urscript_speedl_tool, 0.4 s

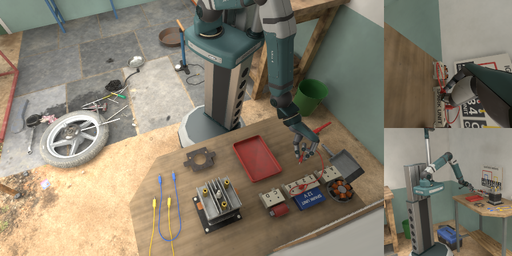R 381 746 375, -11 80 -59, 88 -21 -44, 0, tips 16 35 125, 16 56 125, 7 44 67. Base. Camera 1631, -4 82 57, 100 5 0

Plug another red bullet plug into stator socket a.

speedl(in_tool([-0.010, 0.046, -0.029, -0.04, 0.66, 0.97]), a=5)
rq_move(255)
set_thumb([0.002, 0.004, -0.002])
set_index([0.001, -0.002, -0.001])
set_middle([0.000, 0.003, -0.007])
set_base([0.000, 0.000, 0.000])
